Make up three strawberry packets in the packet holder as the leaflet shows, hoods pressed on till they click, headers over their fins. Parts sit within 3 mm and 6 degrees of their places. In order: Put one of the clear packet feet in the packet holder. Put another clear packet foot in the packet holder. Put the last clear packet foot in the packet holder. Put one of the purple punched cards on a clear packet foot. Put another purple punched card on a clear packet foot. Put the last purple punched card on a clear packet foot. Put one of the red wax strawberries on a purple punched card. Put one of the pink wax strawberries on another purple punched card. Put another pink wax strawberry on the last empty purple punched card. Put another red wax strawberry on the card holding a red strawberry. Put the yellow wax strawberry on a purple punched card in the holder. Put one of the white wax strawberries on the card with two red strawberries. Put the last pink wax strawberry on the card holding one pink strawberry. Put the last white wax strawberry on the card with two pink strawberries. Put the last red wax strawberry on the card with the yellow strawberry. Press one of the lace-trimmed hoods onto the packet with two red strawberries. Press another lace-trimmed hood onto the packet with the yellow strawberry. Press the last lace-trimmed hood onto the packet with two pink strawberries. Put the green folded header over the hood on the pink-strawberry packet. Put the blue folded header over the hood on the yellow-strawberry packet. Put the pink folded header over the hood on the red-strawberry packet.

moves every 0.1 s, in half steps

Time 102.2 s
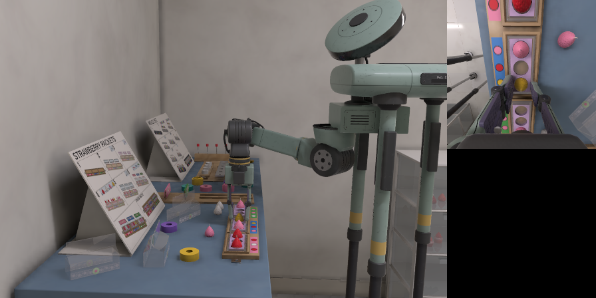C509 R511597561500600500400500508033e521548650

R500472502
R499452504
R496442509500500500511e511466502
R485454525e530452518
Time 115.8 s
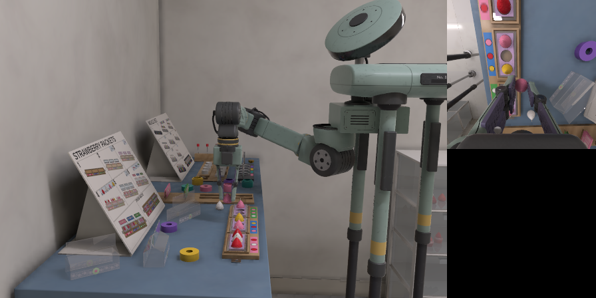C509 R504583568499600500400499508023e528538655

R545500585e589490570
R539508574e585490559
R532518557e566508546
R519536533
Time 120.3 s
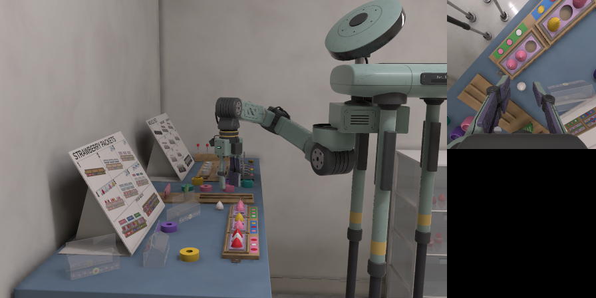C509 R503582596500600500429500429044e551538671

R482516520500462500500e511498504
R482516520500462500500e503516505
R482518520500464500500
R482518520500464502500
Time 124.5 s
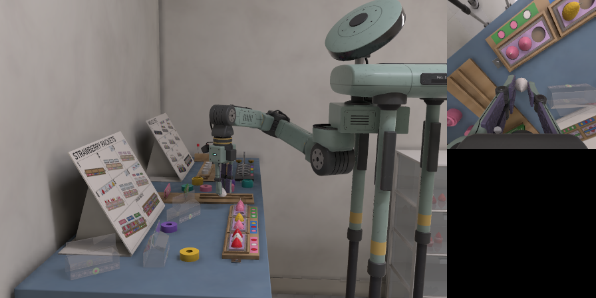C509 R499588599500600500436500423023e552541672

R515492475500536500500e496472491
R515496475500536500500e496476491
R517496472498536498500e496478491
R517496474498534498500e496478491
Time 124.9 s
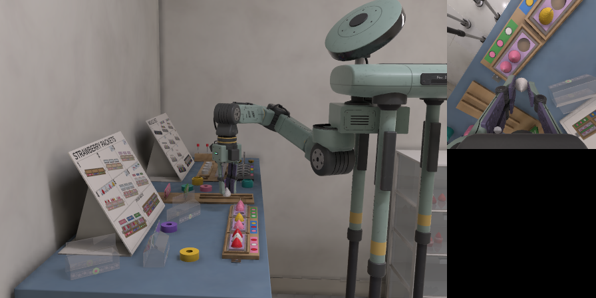C509 R503586594500600500417500444023e551535669

R517496474500534500500
R517496474500536500500
R517496474500536500500
R517496472500536500500e488490490
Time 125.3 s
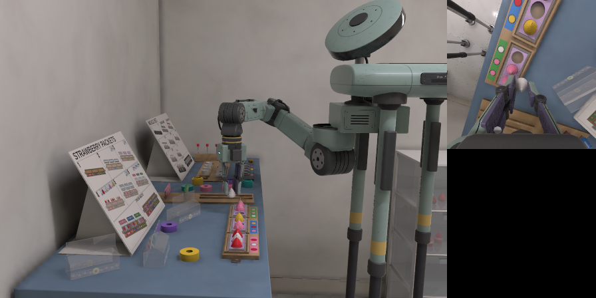C509 R506585588500600500405500468023e550529667

R517496474500534500500e480506492
R515496475500534498500
R515498475500534498500
R517504474500532500500e486496491
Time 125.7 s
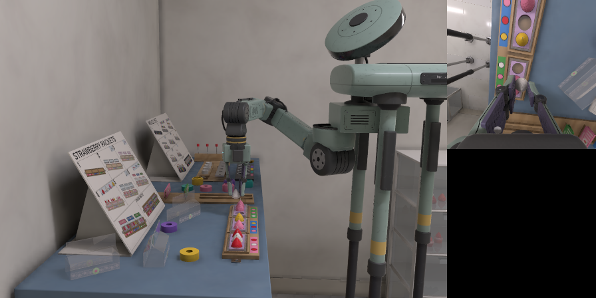C509 R510585582500600501400500494023e546528665

R517512474498526500500e476520494
R511528482498516500500e479526498
R504540491e485520499
R502536498500502500500e492514502
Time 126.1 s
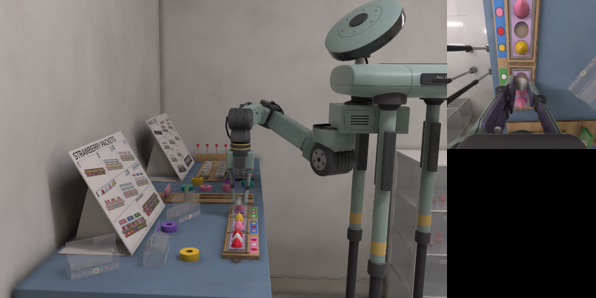C509 R513590578500600500400500507023e542532664

R502522500e498506502
R502512500
hold
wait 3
R498502500
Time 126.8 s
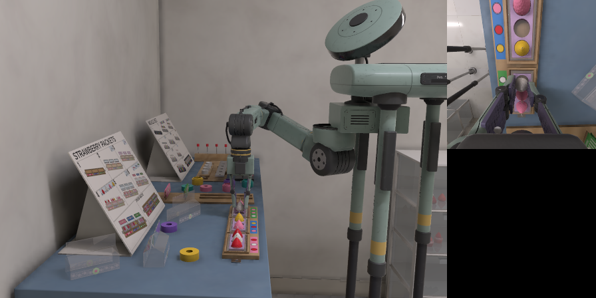C509 R513593578500600500400500507023e542533664

R498506500
R500510500
R500512500
R500512500
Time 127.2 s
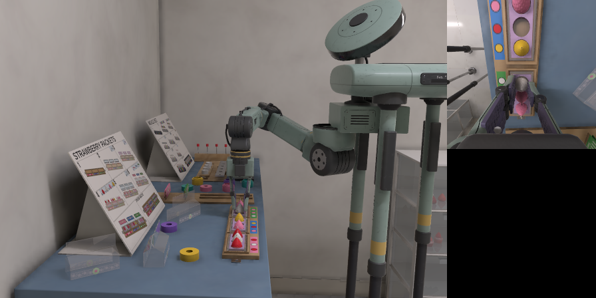C509 R512595578500600500400500507023e542534664

R500512500
hold
R500502500500500500510
hold
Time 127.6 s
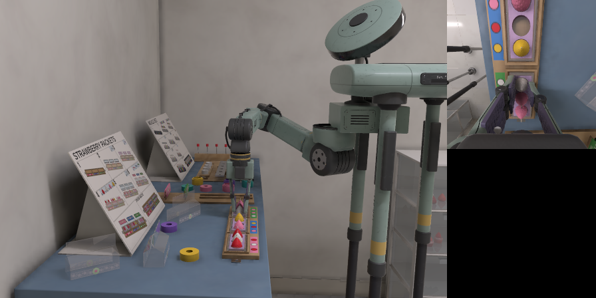C509 R513597578500600500400500507024e541535664

hold
hold
hold
hold
R500484500
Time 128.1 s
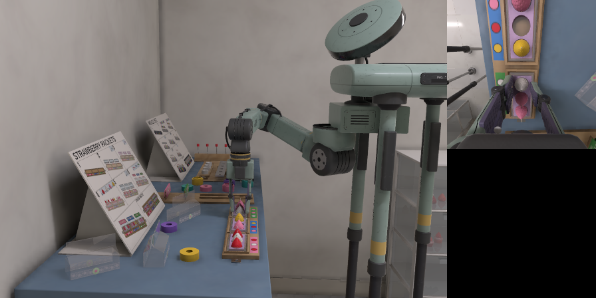C509 R513597578500600500400500507033e541535664

R500466500
R498444502
R496428509500500500511e516472499
R488432533e533480512
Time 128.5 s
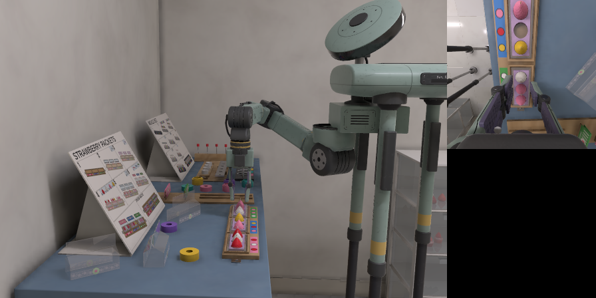C509 R512585579500600500400500508033e543530664

R482446561e545498524
R472460585e554516534
R467472598e556524536
R465480603e555526532
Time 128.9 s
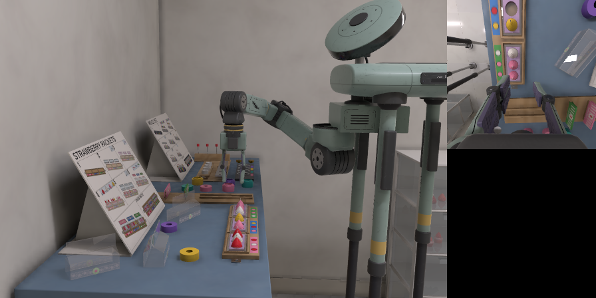C509 R506576596500600499400500507044e555533671

R465484603e557504521
R465484603e558484513
R466482605e547490511
R465482603e535500509
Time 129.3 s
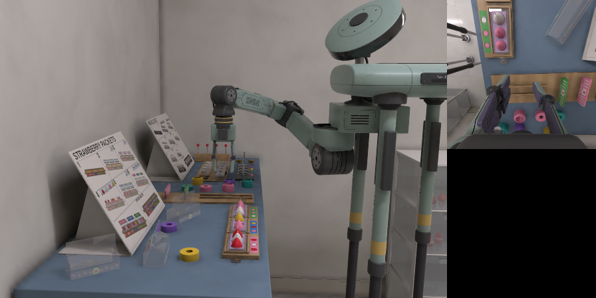C509 R499572618500600499400500507044e566533675

R465484603e535482501
R465484603e528478498
R467486598e514490499
R473496579
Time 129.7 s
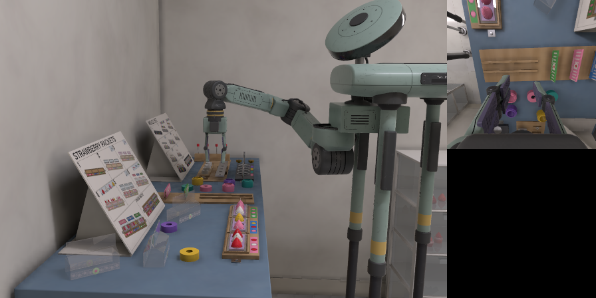C509 R492568640500600499400500507044e572531675

R478506562
R485512540
R494516520
hold
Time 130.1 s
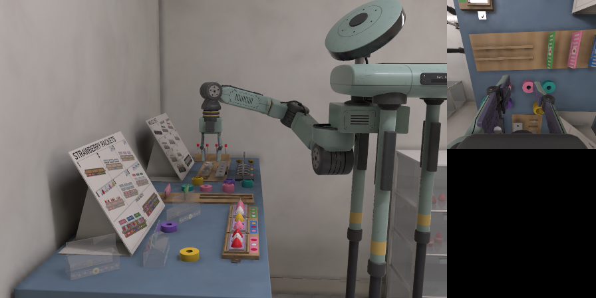C509 R488570649500600499400500507044e571534676

hold
R500500500
hold
hold
B500498500
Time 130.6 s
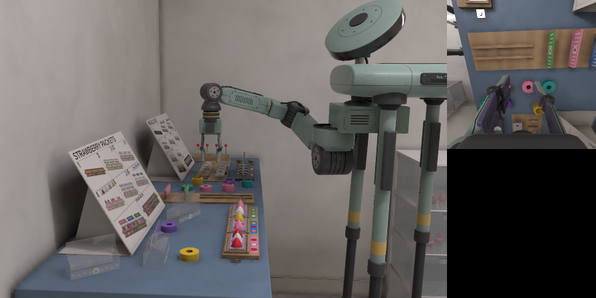C509 R488571650500600500400500507044e572534676

B501495500
B502492500
B502489500
B502486500
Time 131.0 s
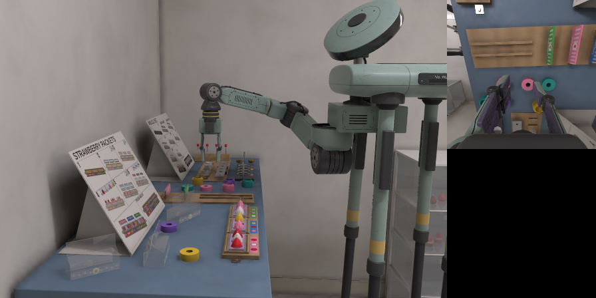C509 R488571653500600500400500507044e571534679

R500500500 B503483500
B504481500
B505478500
B505474500
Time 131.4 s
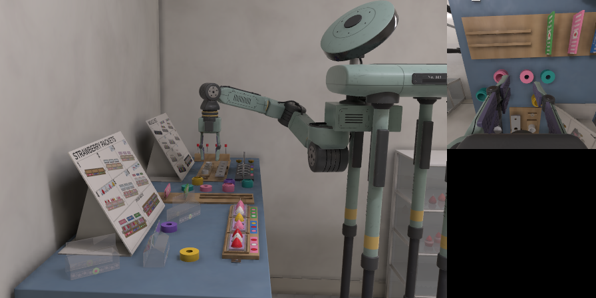C509 R487571661500600500400500507044e570534688

B505472500
B505470500
B506468500
B507466500
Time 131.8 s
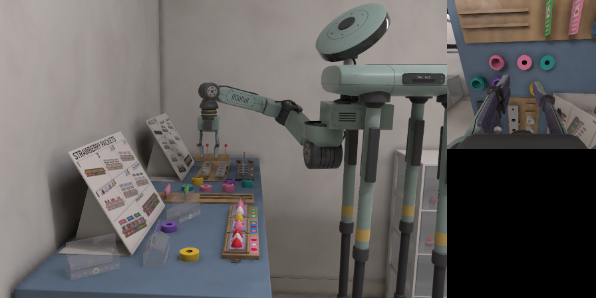C509 R486571674500600500400500507044e569534701

B507463500
B507461500
B508460500
B508460500
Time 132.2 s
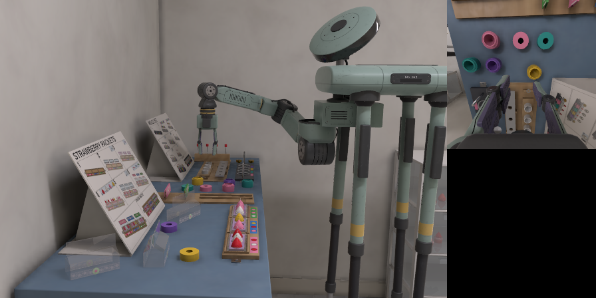C509 R484571689500600500400500507044e567534718

B508459500
B508457500
B508455500
B508455500
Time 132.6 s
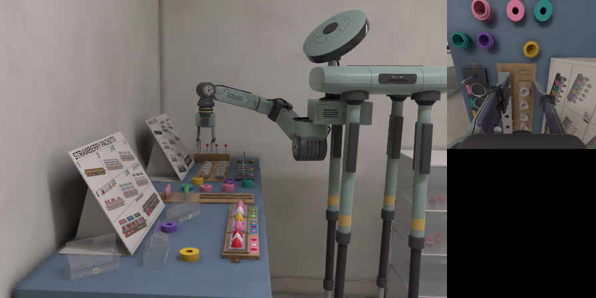C509 R481571711500600500400500507044e565534737

B509456500
B509455500
B509455500
B508456499
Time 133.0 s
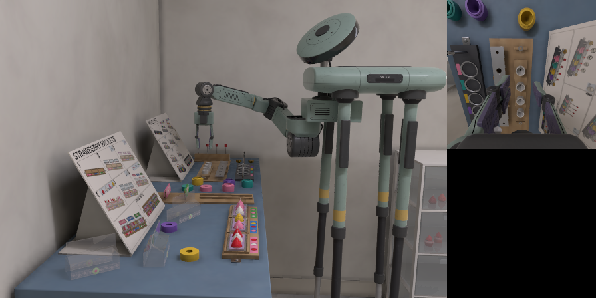C509 R479571728500600500400500507044e562534757

B508456499
B508456500
B508458500
B508459500
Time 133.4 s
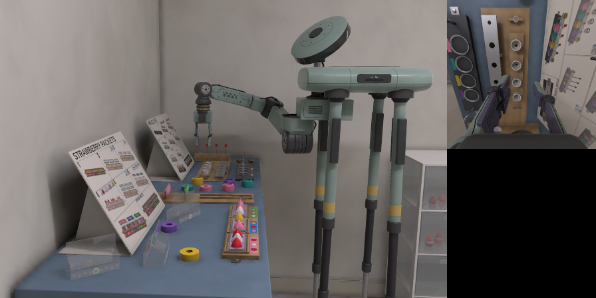C509 R477571750500600500400500508044e560534776

B507462500
B507463500
B507464500
B507466500
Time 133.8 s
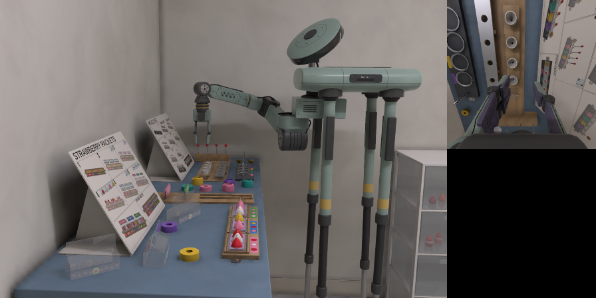C509 R475571767500600500400500508044e558534793

B506467500
B506470500
B505473500
B505475500
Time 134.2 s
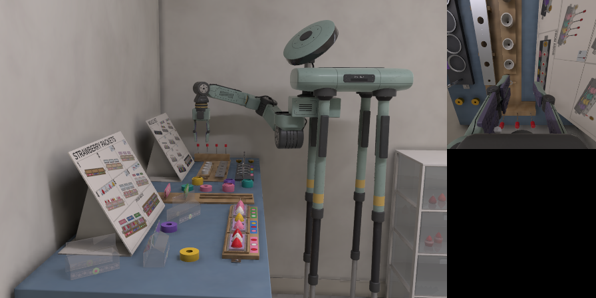C509 R473571780500600500400500508044e557534807

B504478500
B503482500
B503484500
B503487500
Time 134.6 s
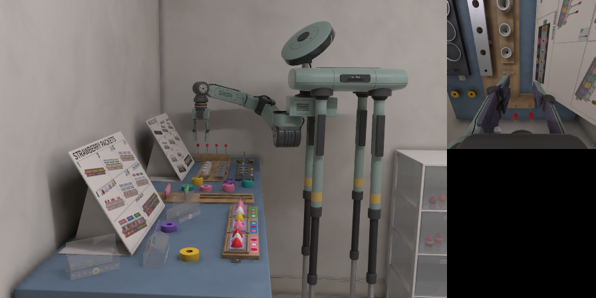C509 R473571789500600500400500508044e556534815

B502490500
B501493500
B501496500
hold
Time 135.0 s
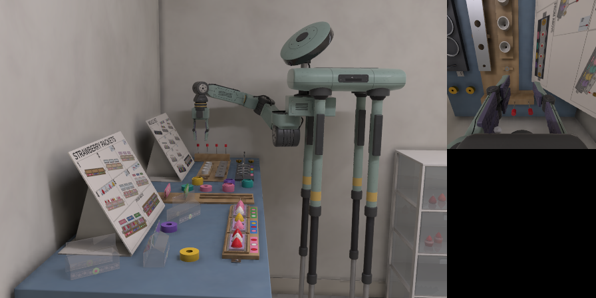C509 R472571792500600500400500508044e555534818

hold
hold
hold
hold
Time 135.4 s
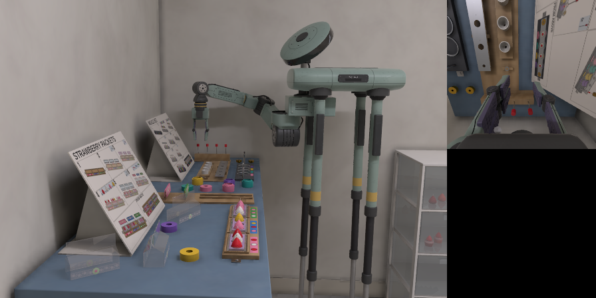C509 R472571792500600500400500508044e555534818

R493496504
R484492509
R471486516
R461482520
